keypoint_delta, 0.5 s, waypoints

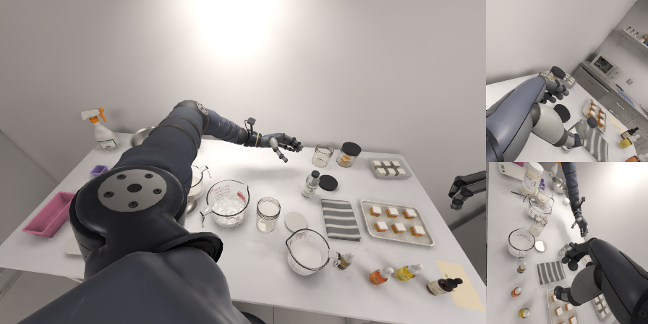R 428 319 180, -6 100 1, -69 -4 72, 43, tips 15 18 125, 24 76 125, 6 76 125, -10 40 66, -22 39 60. L 194 530 559, 68 26 -69, -72 6 -69, 78, tips 15 0 125, 21 -93 126, 4 -93 126, -13 -94 122, -28 -94 107. Camera 1577, 0 72 69, 100 0 0

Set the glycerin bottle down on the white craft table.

done
